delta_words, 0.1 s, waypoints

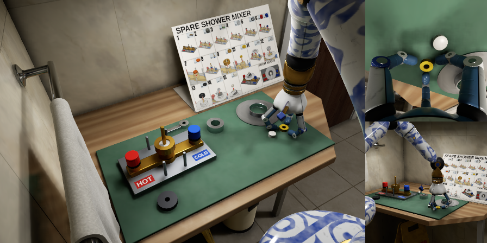R 285 558 614, 0 100 1, -45 0 89, 40, tips 0 -28 132, 24 14 132, -24 13 133. Camera 566, -4 64 77, 100 6 0

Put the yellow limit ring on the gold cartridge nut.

R away 1 tipaway 0 close 20t500511500i490494500m511495500
